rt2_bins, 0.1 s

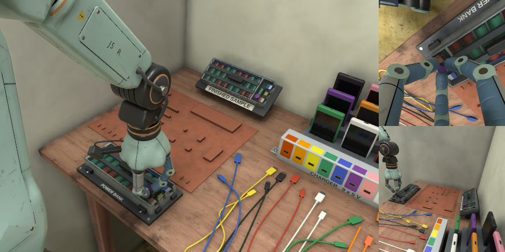R 232 -157 65, 0 0 -100, 92 -38 0, 10, tips 0 -12 147, 11 6 146, -13 7 146. Camera -254 -161 608, 78 -12 -62, -13 -99 4

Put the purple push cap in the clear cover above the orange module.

0 127 128 127 128 128 128 255 128 128 128 128 128 128 128 128 128
